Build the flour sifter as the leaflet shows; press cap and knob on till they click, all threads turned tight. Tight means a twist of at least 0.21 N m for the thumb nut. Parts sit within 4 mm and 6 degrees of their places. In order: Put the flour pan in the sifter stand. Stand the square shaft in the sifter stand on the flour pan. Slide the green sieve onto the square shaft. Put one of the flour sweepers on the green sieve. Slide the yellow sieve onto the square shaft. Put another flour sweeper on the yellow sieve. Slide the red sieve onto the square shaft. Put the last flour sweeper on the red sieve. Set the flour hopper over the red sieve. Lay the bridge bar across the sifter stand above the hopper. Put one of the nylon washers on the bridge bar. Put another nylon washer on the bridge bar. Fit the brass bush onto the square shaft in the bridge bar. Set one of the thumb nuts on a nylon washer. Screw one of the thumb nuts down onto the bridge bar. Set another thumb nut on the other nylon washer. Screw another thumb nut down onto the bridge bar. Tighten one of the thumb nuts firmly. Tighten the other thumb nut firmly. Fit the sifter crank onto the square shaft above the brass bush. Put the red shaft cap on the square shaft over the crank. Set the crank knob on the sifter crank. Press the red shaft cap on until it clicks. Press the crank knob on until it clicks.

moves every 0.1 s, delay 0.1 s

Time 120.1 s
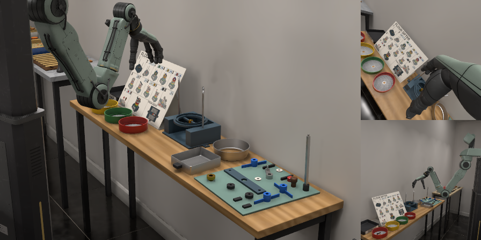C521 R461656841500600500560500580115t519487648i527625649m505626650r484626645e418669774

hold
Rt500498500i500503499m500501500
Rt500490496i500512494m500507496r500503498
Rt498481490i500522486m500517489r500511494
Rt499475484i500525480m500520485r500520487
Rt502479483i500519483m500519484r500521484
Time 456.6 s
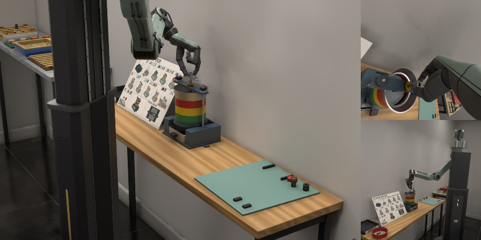C521 R510667847507593465599496509009t523538648i523576650m508555575r486552567e469623775

hold
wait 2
R500501500499497500500
R500503501498493501500
R500504501498492502500
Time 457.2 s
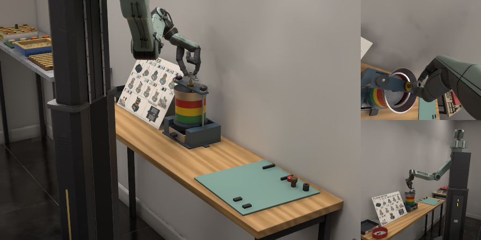C521 R510668847507593464599497513009t523538648i523576650m508555575r486552567e468623774

R500504500
R500505500
R500505500t500525491
R500505500
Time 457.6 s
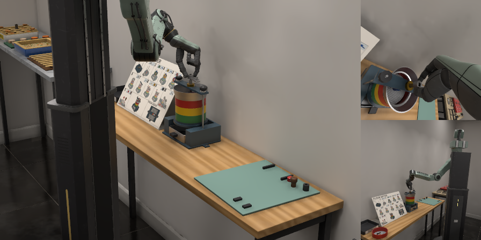C521 R510670847508593463598499518009t523538648i523576650m508555575r486552567e469624774

R500505500
R500505499
R499504499
R499504500
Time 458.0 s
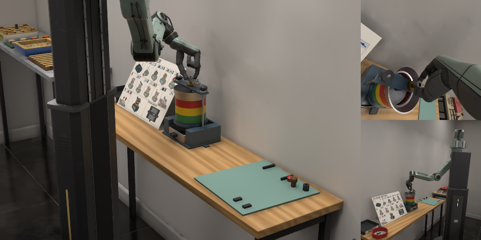C521 R510672847508593463598499518008t521538648i523576650m508555575r486552567e469624773

hold
hold
hold
R500500499500493500500
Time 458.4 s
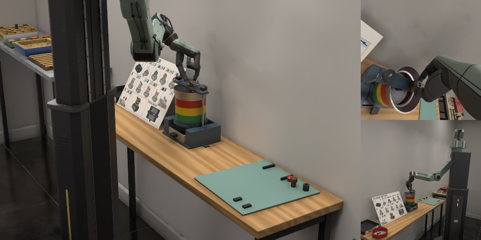C521 R510673848508593463598499518008t521538648i523576650m508555575r486552567e468624773

R500501499500486500500
R500501498500488500500
R500502499500493500500
R501504500500500500500
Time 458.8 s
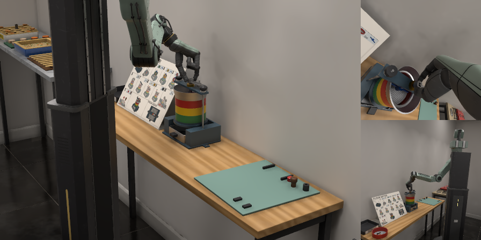C521 R510673847513593465594499533008t521538648i523576650m508555575r486552567e468629768

R501505500500505500500
hold
hold
hold
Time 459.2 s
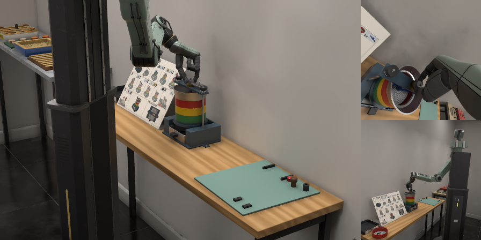C521 R511675847512593465596499530008t521538648i523576650m508555575r486552567e468628769

hold
hold
Rt503525491i503473490
R500500500
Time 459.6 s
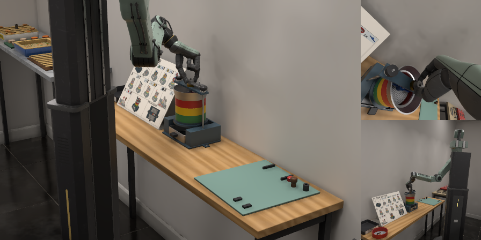C521 R511675847512593465596499530008t521538648i523576650m508555575r486552567e468628769

Rt501513497i500486496
Rt499500500i499500500
hold
Rt500500499i501501500
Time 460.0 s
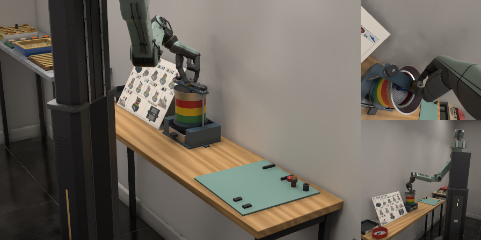C521 R510675847512593465596499530011t521537649i522578650m508555575r486552567e468628769

Rt500500499
Rt500499500i500501500
Rt500496500i500504499
hold
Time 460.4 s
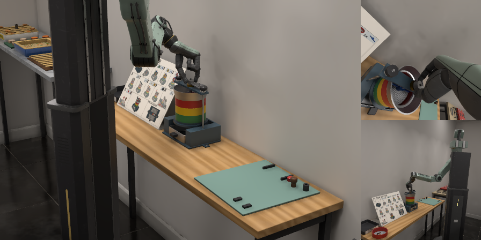C521 R511675847512593465596499530013t521535648i523579650m508555575r486552567e468628769

Rt500496500i499503500m500499502r500499502
Ri498500500m500498507r500498506
R500495500t499498500m500498509r500497508
R500486500m500498509r500498508
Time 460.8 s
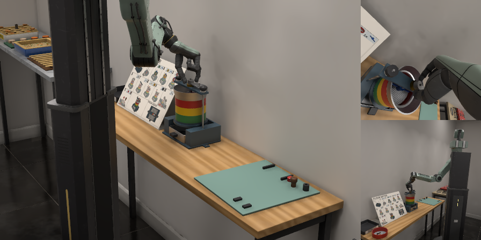C521 R511675847512593465596499530018t521531648i521582650m508553580r487550571e468628769

R500480500i499500500m500500507r500499506
R500480500m500500503r500500504
R500485500m500501502
Rm500501502
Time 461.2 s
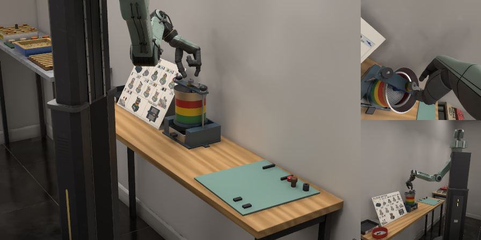C521 R511667847512593465595499530018t520530648i520582650m508552587r487548579e468627770

hold
R500500500
hold
R502497496t500499500i500501500
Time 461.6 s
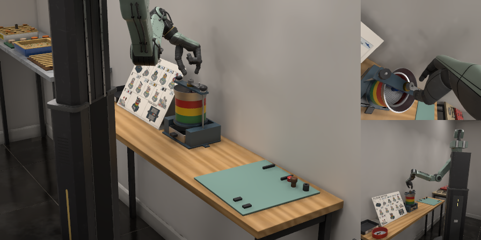C521 R511666847512593465596499530018t520530648i520582650m508553589r486549579e468627770

R505491489t500506499i501494499m499500499r500500499
R511492479t500500501i500500501m499500500r500500501
R517499469501500501500t500503500i500497500r500500501
R523508460502499501500t501513497i502488497m500500498r500500498
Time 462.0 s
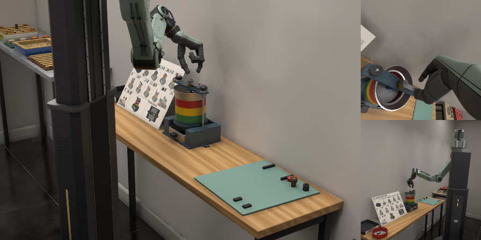C521 R515664839512593466595499530016t520532649i520581650m508553589r486549580e470632763

R528515452503499501500t500499500i499500500m500500501r500499500
R530521448504499501500t499496501i499503501r500500501
R531523448504498501500t499492502r500500501
R532524449504498501500
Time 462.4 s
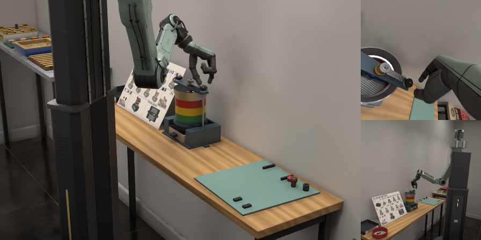C521 R528672818511595472595499532015t519532649i520580650m508553590r486548580e473644741

R532526450504498502500i500501500
R533527452505498502500
R535527452505498502500
R535528453505498502500
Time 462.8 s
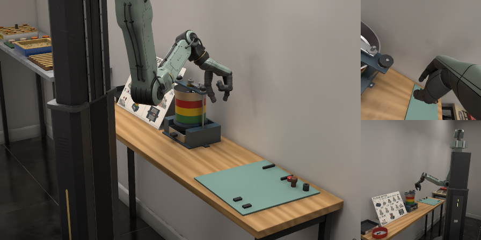C521 R542684796508597479594500535016t519531649i520580650m508553590r486548579e471650721

R535528454506497501500
R536528456506497501500
R537528457505498501500
R537528459505498501500
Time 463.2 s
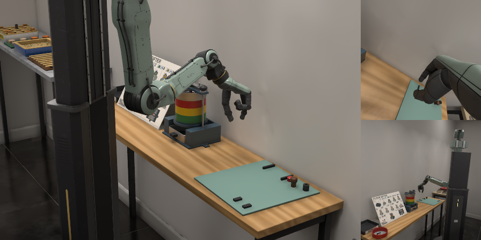C521 R558696777505599488592500539016t519531649i520580650m508553590r486548579e467652709

R537528460505498502500
R538529460505498502500
R540529460504498501500
R542530460503499501500
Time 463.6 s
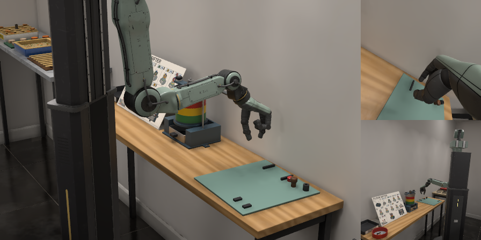C521 R574709759502600495591500542016t519531649i520580650m508553590r486548579e470651707

R543530461503499501500
R542530462503499501500
R540528465502499500500
R535524470
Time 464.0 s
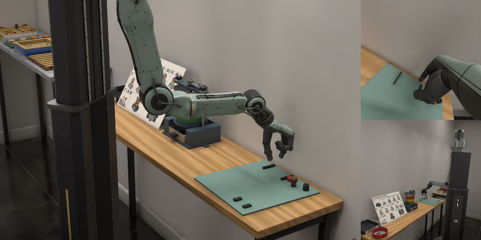C521 R592722743500600500590500544016t519531649i520580650m508553590r486548579e484649708

R527518477
R518511486
R508505494
hold
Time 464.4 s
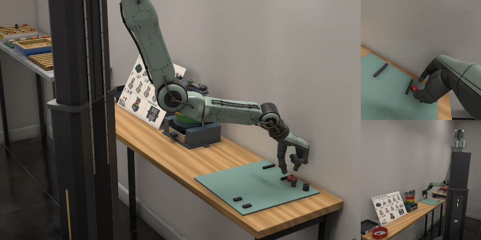C521 R600727735500600500590500544016t519531649i520580650m508553590r486548579e492647707

hold
hold
hold
hold
hold
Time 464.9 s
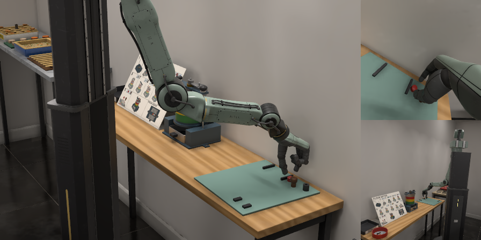C521 R600727735500600500590500544016t519531649i520580650m508553590r486548579e492647707

R500509501
R500518501
R500518501
R500513500
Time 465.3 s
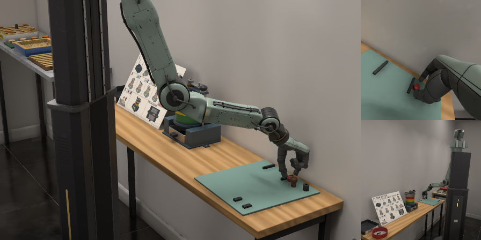C521 R600733736500600500590500544016t519531649i520580650m508553590r486548579e494646708

R500507500
hold
hold
hold
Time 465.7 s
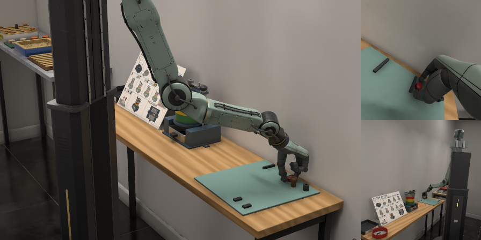C521 R600735736500600500590500544016t519531649i520580650m508553590r486548579e495646708

Rt500503500i500498500
Rt500506500i500495500
hold
Rt500505500i500495500
Rt500505500i501495500
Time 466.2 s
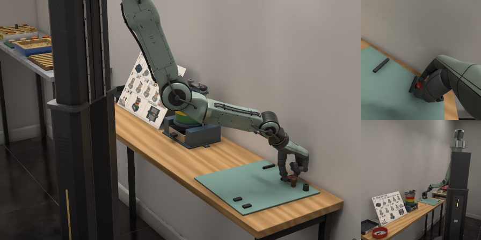C521 R600735736500600500590500544009t519536649i521576650m508553590r486548579e495646708

Rt500503499i500496499
Rt501510497i502490497m500500497r500500498
Rt502517494i503484494m500499496r500500496
Rt502519494i503482494
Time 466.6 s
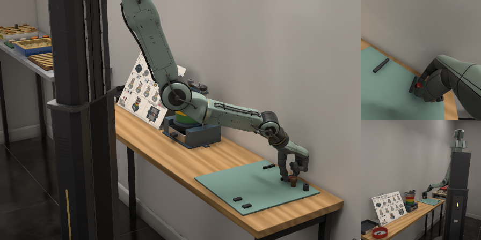C521 R600735736500600500590500544007t519538649i521574650m508553588r486548578e495646708

Rt502519494i503482494m500500496r500500496
Rm500500496r500500497
Rm500500496r500500497
Rm500500496r500501497
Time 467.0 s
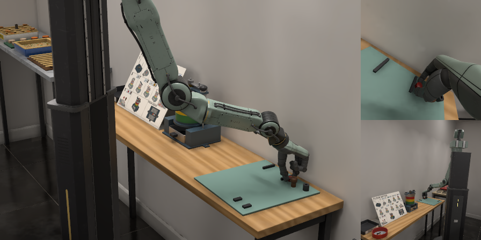C521 R600735736500600500590500544005t519539648i522574650m508552583r487548574e495646708

R500498500
R498488502m500500496r500501497
R495478505
R489473514t504518495m500501497r500501497
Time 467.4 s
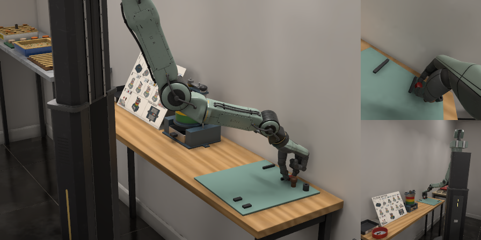C521 R599731736500600500590500544005t519539648i522573650m508552579r486550570e492647708

R481471524
R473468534500501501500
R468466540t503518494m500501499r500501499
R465466542
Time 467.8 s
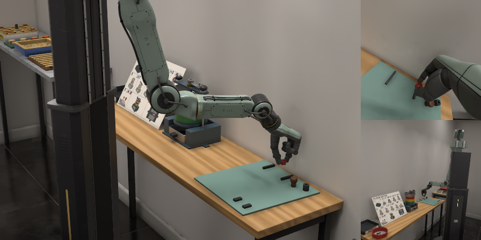C521 R590718748500600500590500543006t520539649i522573650m508553577r486551568e481650709

R465467543500501501500
R465468544
R464469544501501501500
R464469545501502501500
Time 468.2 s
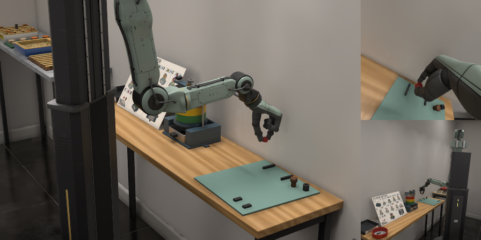C521 R575703767500600499591500541006t520539648i522574650m508554576r486551567e473651710

R464469546
R464470546500501501500
R464471546500501501500
R463471546500502501500
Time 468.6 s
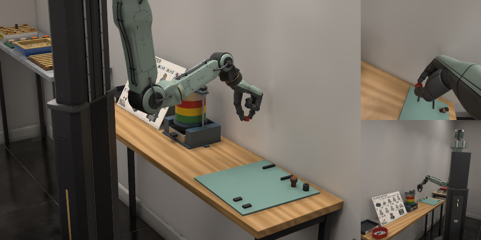C521 R559690787500600500592500539006t520539648i522574650m508554576r486551567e472651714

R463471546
R463472547501501501500
R463473547500501501500
R463474547500501501500
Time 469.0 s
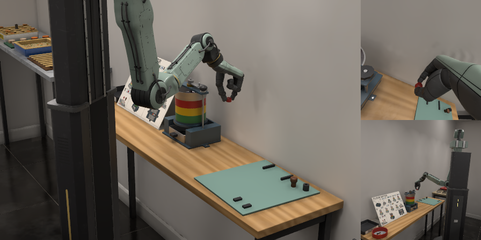C521 R541676809500600500593500536006t520539648i522574650m508554576r486551567e474649724

R462475548500501501500t504518494
R462477548500501501500
R462478547
R462481547
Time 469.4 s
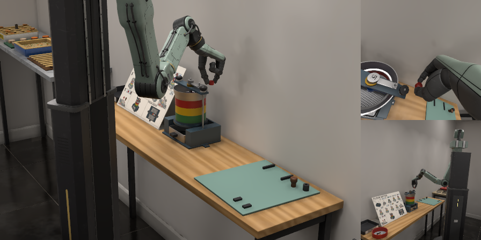C521 R527667828500600500594500534006t521539648i522574650m508554576r486551567e474644741

R464486545500500501500
R471496536
R479506526
R489513513
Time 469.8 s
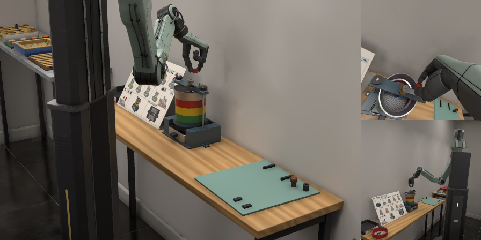C521 R513663845500600499594501534006t521539648i522574650m508554576r486551567e471638754

R497515504
R500510499
R500503499501500500500
hold
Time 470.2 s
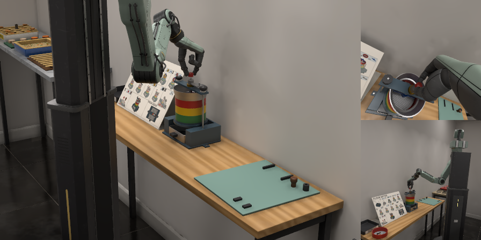C521 R511668847499600499594501534006t521539648i522574650m508554576r486551567e471639753

hold
hold
hold
hold
R500501500499500499500
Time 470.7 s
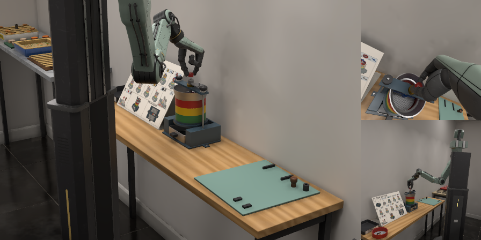C521 R511668848499600500594501534006t521539648i522574650m508554576r486551567e471639753

R499503501498500496500
R498505501498500495500
R498506500499500497500
R500506500
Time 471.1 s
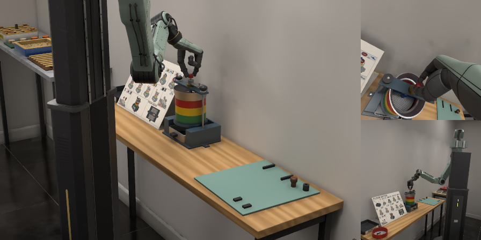C521 R510670848505600497594497534006t521539648i522574650m508554576r486551567e469639753

R500505500
R500504500
R500502500
hold
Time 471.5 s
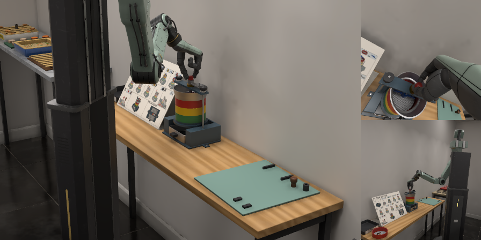C521 R511671848505600498594496534006t521539648i522574650m508554576r486551567e469639753

hold
Rt502509497i500490497
Rt500499500i500499500
Ri500501500
hold
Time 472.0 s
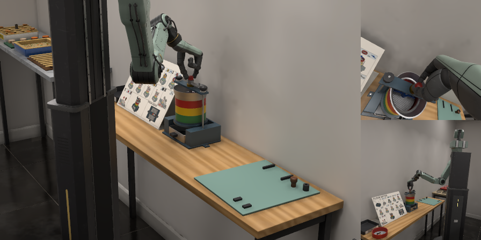C521 R511671848505600498594496534008t521537648i522574650m508554576r486551567e469639753

Rt500500499i500501500
Rt500499500i500501500
Rt500495500i500505500m500500501r500500501
Rt500493500i499507499m500499506r500498506
Rt499494500i498505499m500498509
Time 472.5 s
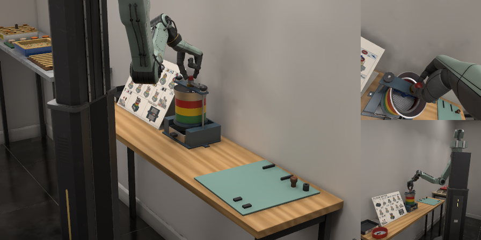C521 R511671848505600497594497534013t521534648i522578650m508554577r486551568e469639753

Rt499497500i498502500m500498509r500499506
R500495500m500500506r500499506
R500488500m500500503r500499506
R500483500m500500503
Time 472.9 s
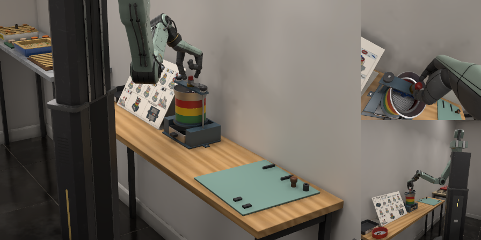C521 R511670848505600497594497534018t520530648i520582650m508552587r487549576e469639753

R500483500m500500503r500500502
R500488500
R500494500
hold
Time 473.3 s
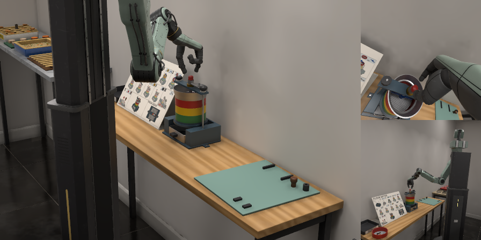C521 R511664848505600498594496534018t520530648i520582650m508552589r487549579e469638755

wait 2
Rt499496502i500506502m500500505
Rt499483503i502518503m499505525
Rt500468501i505530501m498530549
Rt501464498i509534498m498563552
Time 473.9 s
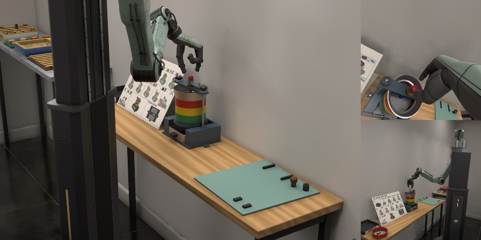C521 R511664848505600498594496534036t519520651i521595653m508553606r487549579e469638755

Rt501473496i507525496m500561532
Ri506513497m503544510
Rm502520501
Rm501509500
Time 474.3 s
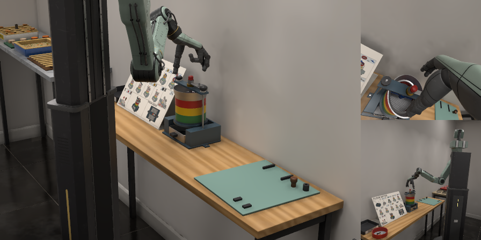C521 R511664848505600498594496534115t520488648i530625649m507620650r487549579e469638755

hold
hold
R505499490t500506501i500496501m500499500
R511499478t500510501i500492501m500495500
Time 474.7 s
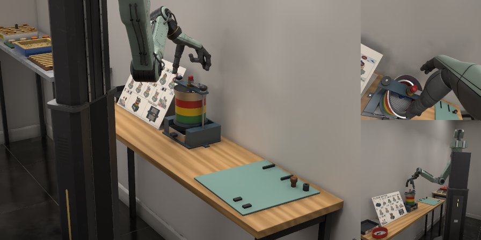C521 R511664847505600498594496534115t520487647i531625649m508626650r487549579e470638754

R518504466500499500500t500512501i500489501m500492500
R523510457500498500500t499511500i500489500m500489500
R528515450500497500500t499511500i500490500m500489500
R530519447500497501500t500511500i500490500m500489500
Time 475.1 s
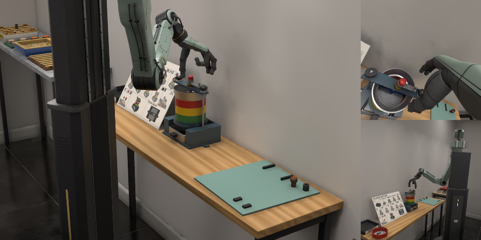C521 R519666831505600498593496536093t520501649i531611650m508616650r487549579e471645738

R530522446500497501500t500511500i500490500m500489500
R530524447500496500500t500511500i500489500m500489500
R531525448500496500500t500511500i500489500m500489500
R532526449500496500500t500510500i500489500m500489500
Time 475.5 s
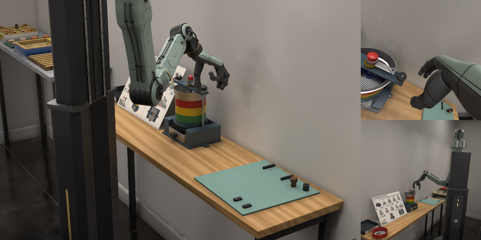C521 R532676808503600499591498542066t519515649i531598650m508602650r487549579e469651717

R532525451500496500500t500509500i500489500m500489500
R532524452500496500500t500508500i500494500m500489500
R532524454500496500500t500502500i500494500m500495500
R532524456500496500500t500502500m500495500
